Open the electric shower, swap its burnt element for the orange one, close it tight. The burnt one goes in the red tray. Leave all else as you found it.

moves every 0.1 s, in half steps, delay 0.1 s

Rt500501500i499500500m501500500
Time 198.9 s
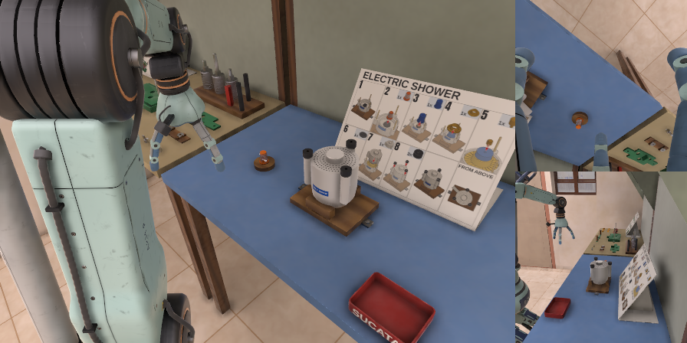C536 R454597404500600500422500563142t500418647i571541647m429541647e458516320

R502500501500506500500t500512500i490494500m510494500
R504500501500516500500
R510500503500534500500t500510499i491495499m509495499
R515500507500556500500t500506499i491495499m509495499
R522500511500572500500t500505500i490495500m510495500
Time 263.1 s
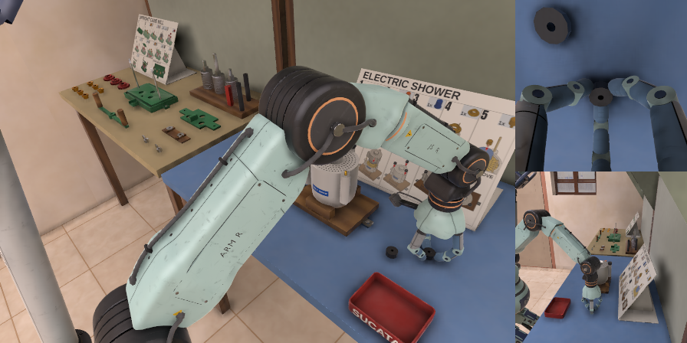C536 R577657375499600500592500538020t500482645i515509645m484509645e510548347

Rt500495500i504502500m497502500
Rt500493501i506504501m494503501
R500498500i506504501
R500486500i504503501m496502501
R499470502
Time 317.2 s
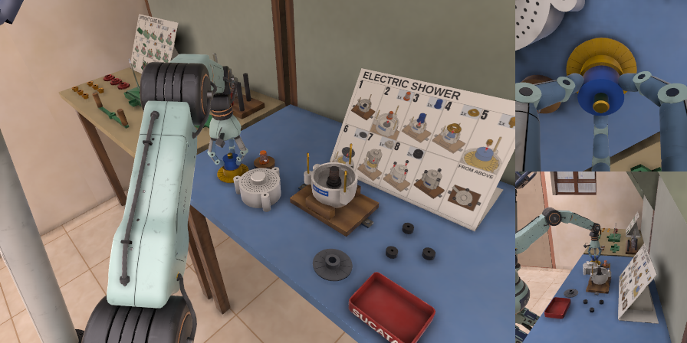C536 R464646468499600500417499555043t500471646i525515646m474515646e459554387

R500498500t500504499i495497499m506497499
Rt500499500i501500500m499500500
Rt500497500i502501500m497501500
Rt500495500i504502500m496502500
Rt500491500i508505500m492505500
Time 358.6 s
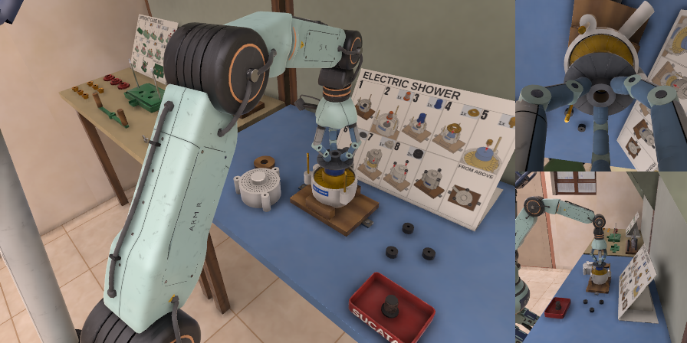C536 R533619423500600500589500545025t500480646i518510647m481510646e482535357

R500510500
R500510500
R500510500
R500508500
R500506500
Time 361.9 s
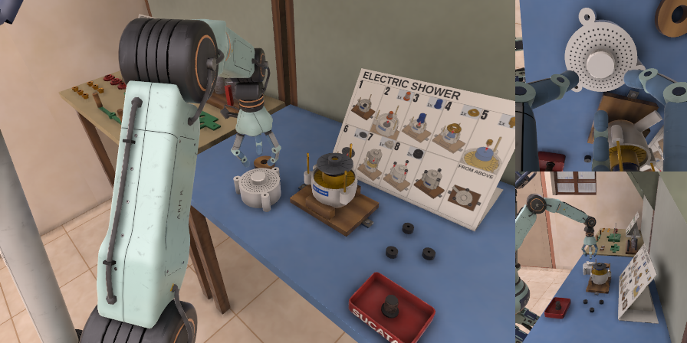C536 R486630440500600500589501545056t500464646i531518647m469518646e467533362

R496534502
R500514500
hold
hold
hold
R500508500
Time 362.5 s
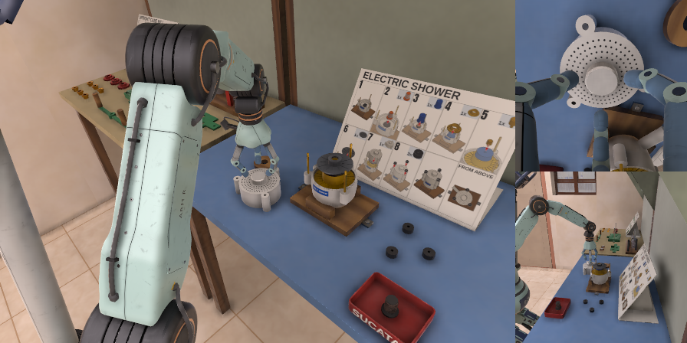C536 R485637440499600500589501545056t500464646i531518647m469518646e468535365

R500518500
R499526502
R499530502501500498500
R499526502
R500518500
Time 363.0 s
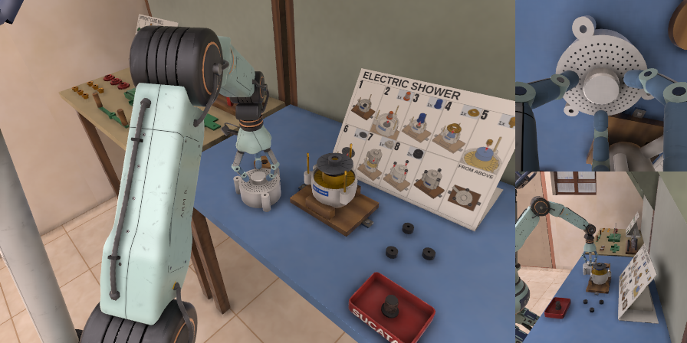C536 R485642440500600500589500545056t500464646i531518647m469518646e468536367

R500510500
hold
hold
Rt500506500i494497500m505497500
R500500500500498500500t500512500i489494500m510494500
R500500500500496500500t500512500i489494500m510494500
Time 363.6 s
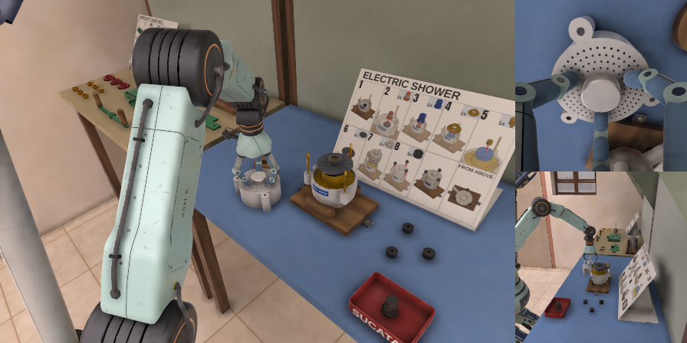C536 R485644440500600500589500545053t500466646i530518647m470517646e468537368

Rt500502500i498499499m502499500
R500500500500498500500t500509496i487492494m513493494
Rt500519491i475485486m525486486
R500500500500498500500t500526486i468481479m532482479
Rt500525487i469482480m531482480
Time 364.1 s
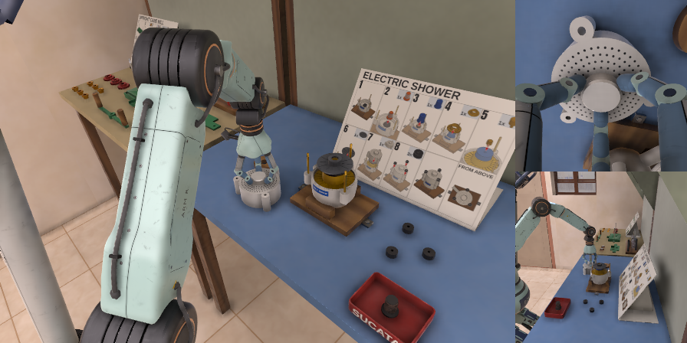C536 R485644440500600500588500547038t500474646i524513646m476513646e468537368

Rt500524488
hold
R500496500
R500486500
R500470500
R500444500
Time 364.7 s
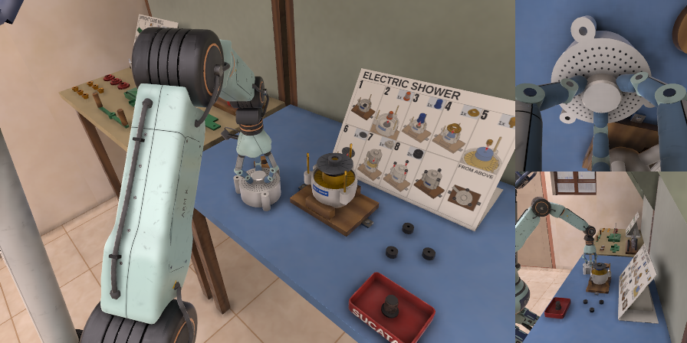C536 R485643440500600501588500548037t500475646i523513646m476513646e468537368

R498420499
R498406499
R501400498
R506396499499502502500
R511398496
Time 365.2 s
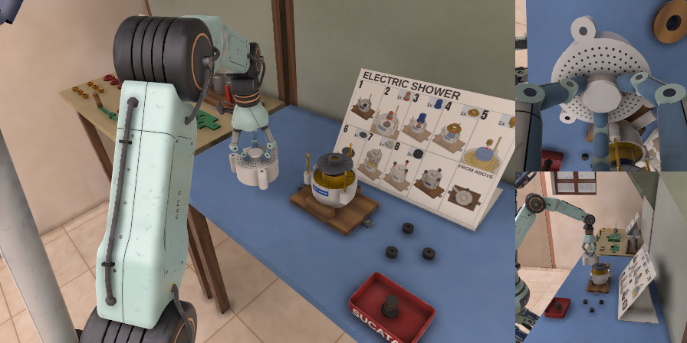C536 R485622440500600501588500548037t500475646i523513646m476513646e466531360

R532406490
R554416482498500499500
R580436472
R598464466500502500500
R607484464
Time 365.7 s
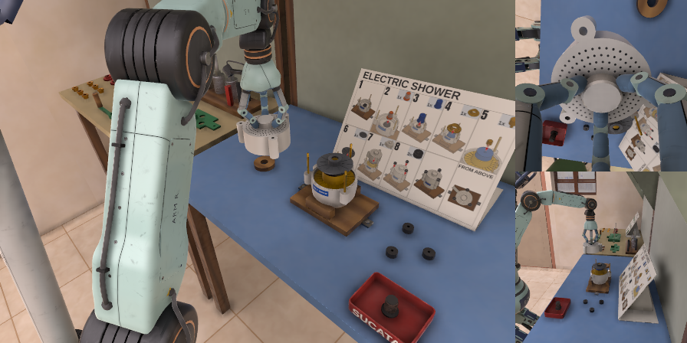C536 R496598436500600500588500547037t500475646i523513646m476513646e468528355

R610494463i469483481m531483481
R606500462
R599502465
R580512472
R558522480498502499500
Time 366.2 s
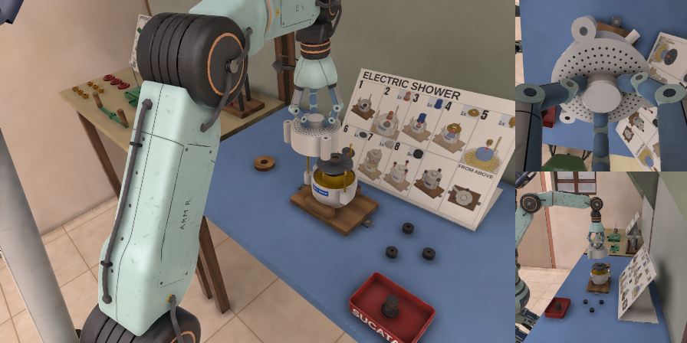C536 R525596426499600501589501546037t500475646i523514646m476513646e477531354

R532524490
R514524496
R501514498
R498504499
hold
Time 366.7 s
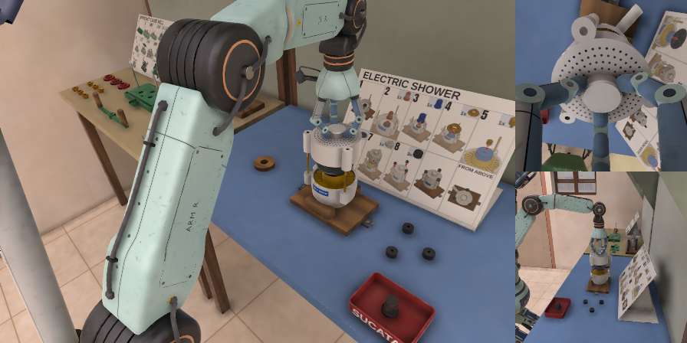C536 R533602423499600500589501546037t500475645i523514646m476513646e481533355

hold
hold
R500498500501500498500
hold
R500500500501498498500m532484481
hold
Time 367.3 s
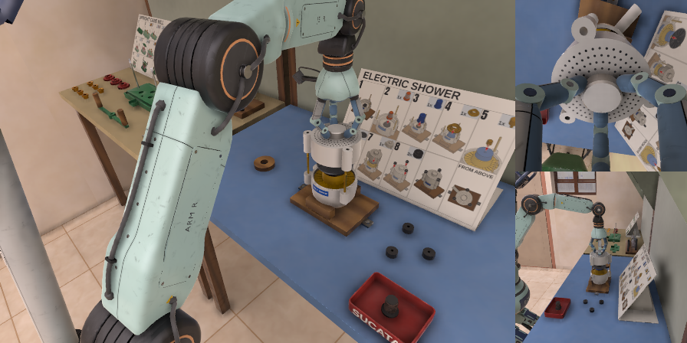C536 R533602423500600501589500546037t500475645i523514646m476513646e481532354

R500504500
R500506500
R500508500
R500508500
R500508500
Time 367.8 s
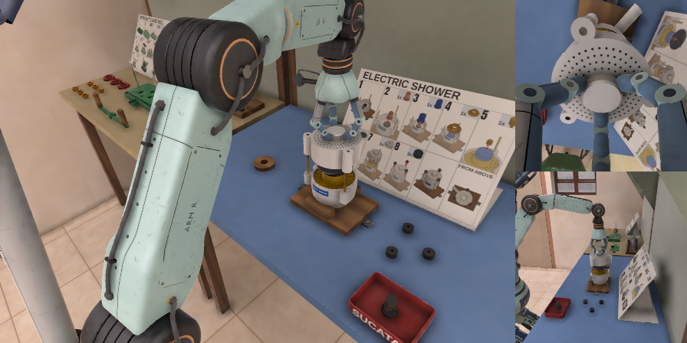C536 R533603423501600501589499546037t500475645i523514646m476514646e480532354

R500508500
hold
hold
hold
R500510500
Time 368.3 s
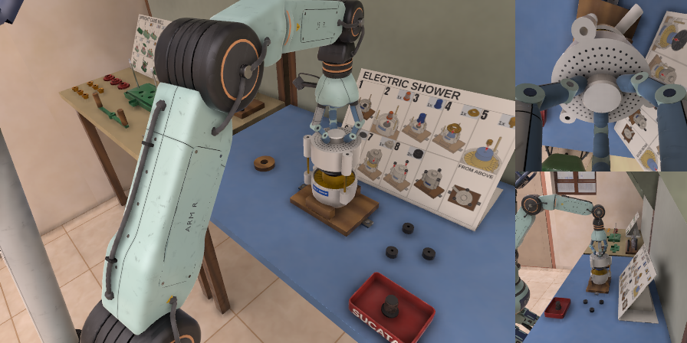C536 R533605423500600501589499546037t500475645i523514646m476514646e481532354

R500522500
R500532500t500523489i468484481
R498538499
R500534500
R500528500
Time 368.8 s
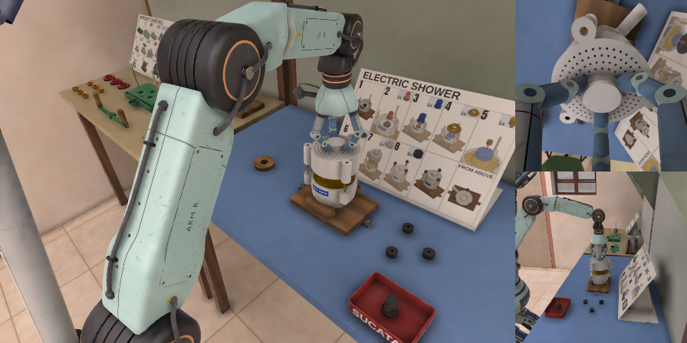C536 R533612423500600501589499546037t500475645i523514646m476514646e481533355

R500518500
R500510500
hold
hold
hold
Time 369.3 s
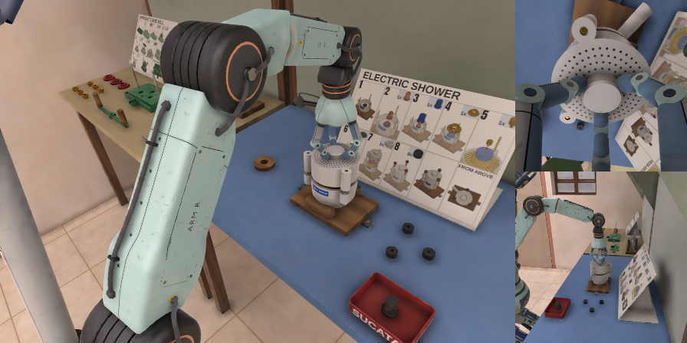C536 R533617423501600501589499546037t500475645i523514646m476514646e482534356

R500500500
R498502499503500500500
hold
R500500500
R500504500
R500506500
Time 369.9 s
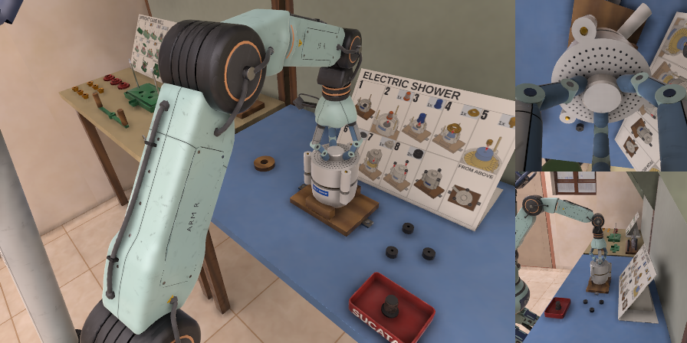C536 R533617423501600502589498546037t500475645i523514646m476514646e481533355

R500506500
R500506500
R500506500
R500506500
R500504500
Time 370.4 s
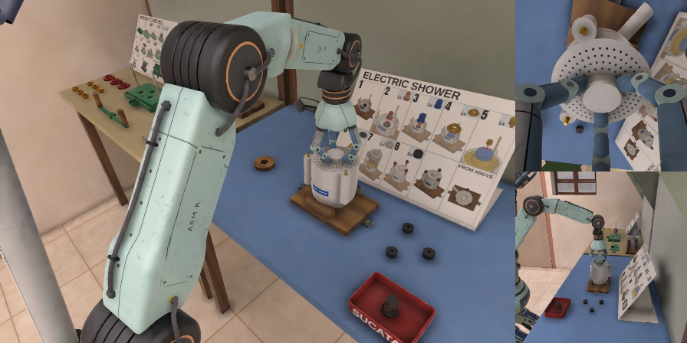C536 R533619423501600502589498546037t500475645i523514646m476514646e482534356

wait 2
Rt500512495i483491492m518491492
R500500500500498500500t500501500i499500500m501500500
Rt500498500i502501500m498501500
Rt500496500i503502500m497502500
Rt500492500i506503500m494503500
Rt500491500i506503500m494504500
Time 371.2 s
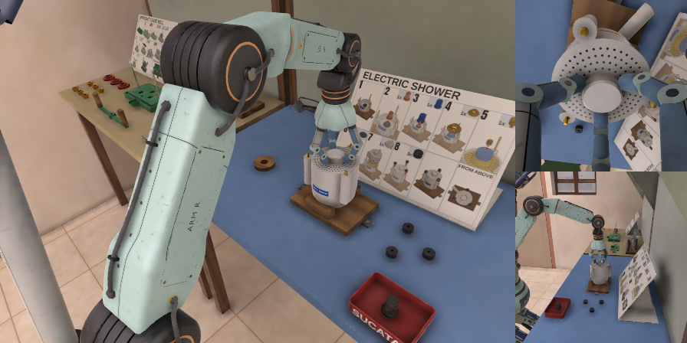C536 R533619423501600502588498547043t500472646i525516646m474515646e482534356

Rt500491501i504501500m494504501
Rt500493501m495503501
hold
Rm498501500
Rt500507499i492495498m508495498
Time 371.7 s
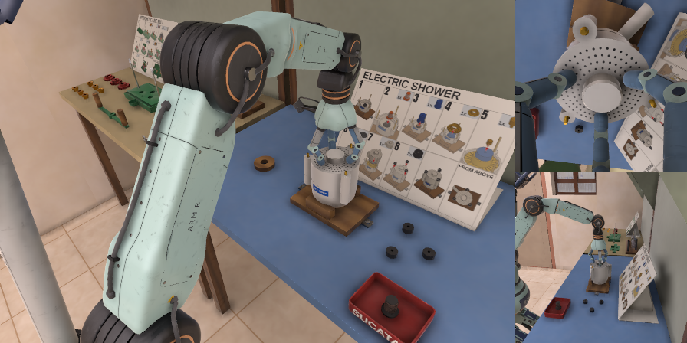C536 R533619423501600502588498547059t500461646i531518646m467519646e482534356

Rt500515496i483490494m518489494
Rt500523493i475485489m527485489
R500502500t500496501i508505502m494504502
R498496499499500502500t500492503m493506503
R498484499t500491503i509507503m492506503
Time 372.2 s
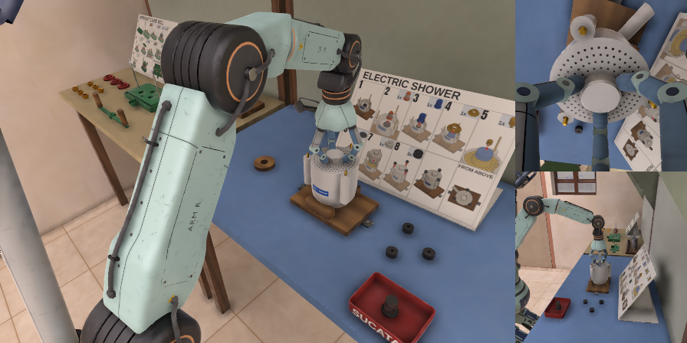C536 R533619423501600502588499547044t500470645i526514645m474514645e482534356

R501470498497500500500t500497501i503503501m497502501
R503454497497498500500t500501500i499500500m500499500
R507450488499488502500
R518464468500472500500t500501500
R529482449500456500500i499499500m501500500
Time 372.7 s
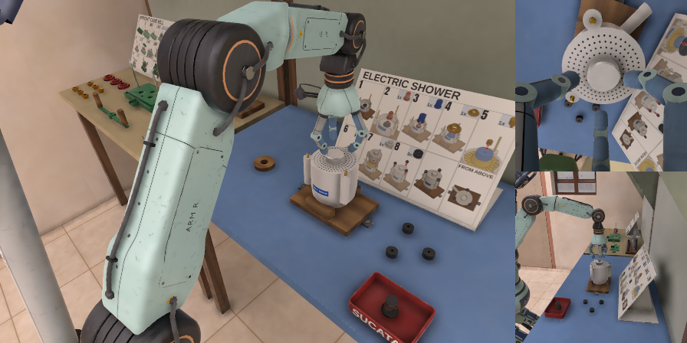C536 R534609421500600500585500553054t500466647i531518647m469517647e481533354

R541492428500442500500
R550500414500432500500
R553508407498430499500
R553520407498430499500
R551540410498428499500
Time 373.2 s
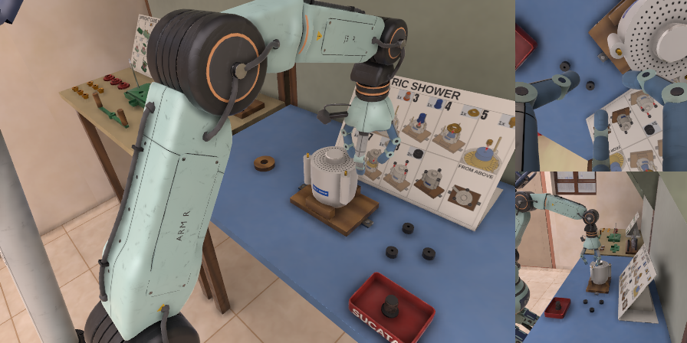C536 R546609399500600501540499591053t500466647i530517647m470517647e482528345

R547560417498428499500
R540578429498428499500
R529590446498430499500
R518596466498430499500
R510594482498430499500
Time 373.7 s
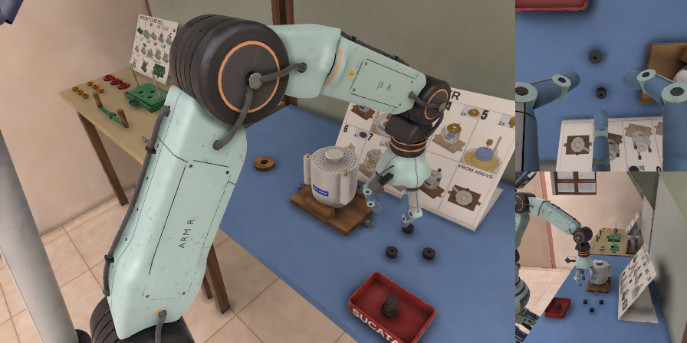C536 R557629379500600501474499596053t500466647i530517647m470517647e487529341

R505586494500432500500
R501574498500440500500
R499550502501458498500
R499528502501474498500
R500510500
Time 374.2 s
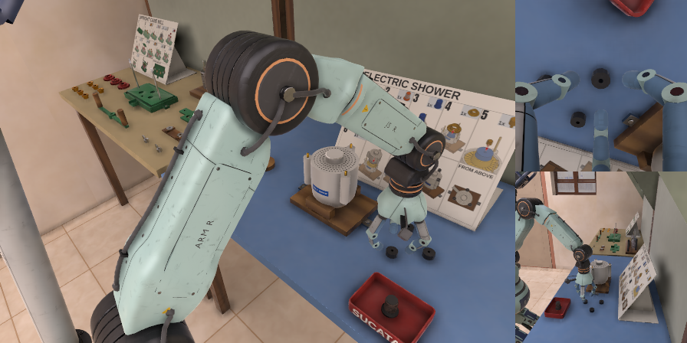C536 R558648378499600500429499570053t500466647i530517647m470517647e495536345

hold
hold
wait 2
R500508500
R500516500498502499500
R500526500
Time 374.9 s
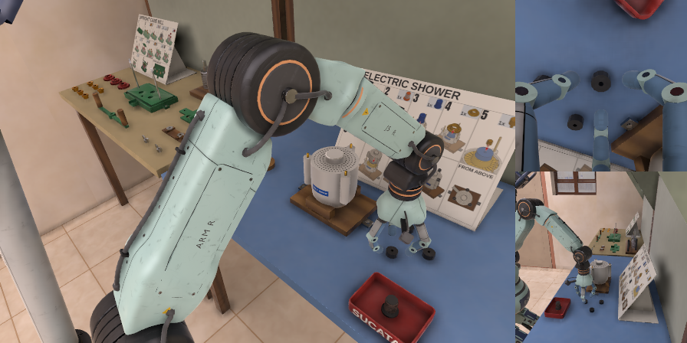C536 R558650378500600500427500569053t500466647i530517647m470517647e496536345

R500530500500502500500
R500526500
R500518500
hold
hold
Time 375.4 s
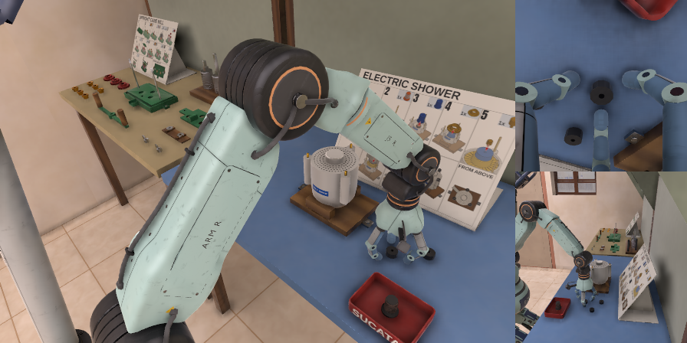C536 R558656378500600500428500569053t500466647i530517647m470517647e498539347

R500500500
hold
Rt500506500i494497500m506497500
Rt500512500i489494500m511494500
R500500500500498500500t500512500i489494500m511494500
Rt500513500i489493500m511493500
R500500500500496500500t500503499i496497498m505497498
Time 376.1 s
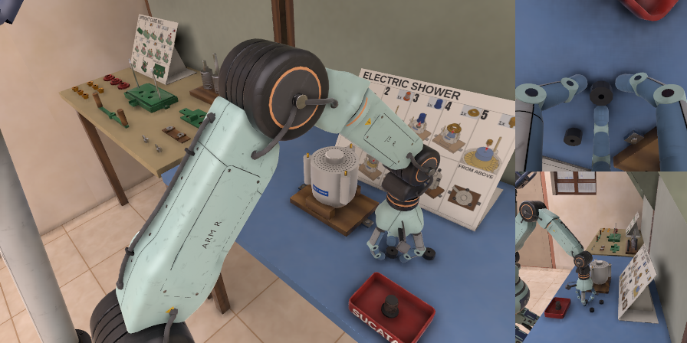C536 R558656378500600500428500569033t500476647i521512647m479513647e499539347

Rt500509496i488493494m512493494
R500500500500498500500t500516492i480489488m520488488
R500500500500498500500t500520490i476487486m523487486
R500500500500496500500
Rt500518491i478487487m523487486
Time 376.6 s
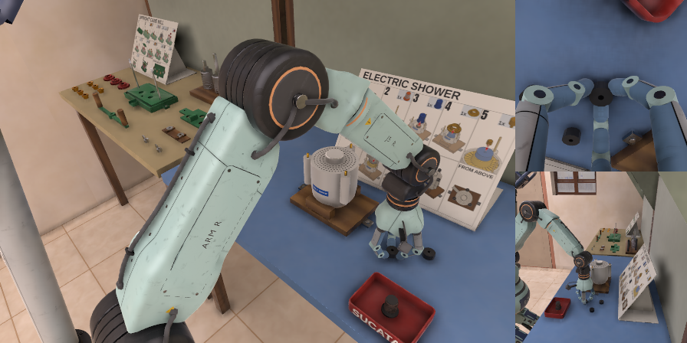C536 R558656378500600500426500567019t500483646i515509645m484509646e499539347

R500500500500498500500
Ri478487486
hold
hold
R500488500
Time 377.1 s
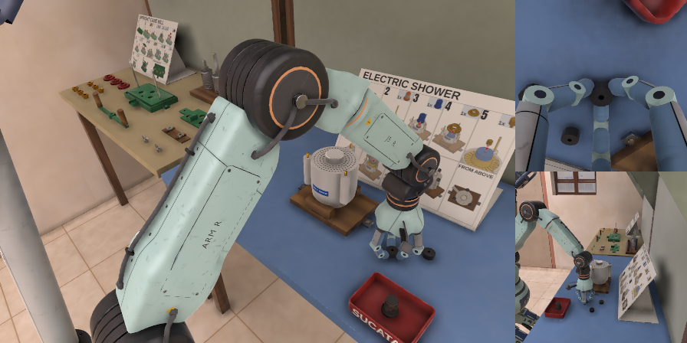C536 R558656378500600500425500566019t500483646i515509646m485509646e499539347

R500474500500498500500
R500450500500490500500
R500428500500480500500
R499414502500468500500
R495404506500456500500
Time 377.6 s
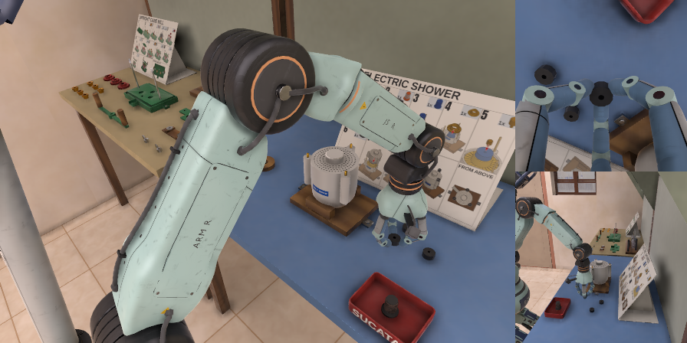C536 R558644378500600500418500557019t500483646i515509646m485509646e494535345

R485404519499450502500
R474408535499450502500
R460412552500450500500
R449420562500450500500
R442430571499450502500
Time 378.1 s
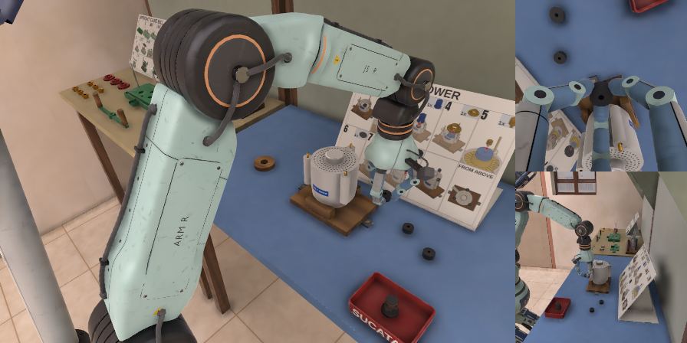C536 R550618387501600500401500514019t500483646i515509646m485509646e484528341

R438442579500450503500
R434462583502450501500
R433482582502450501500
R432494584502450501500
R433500582502450501500
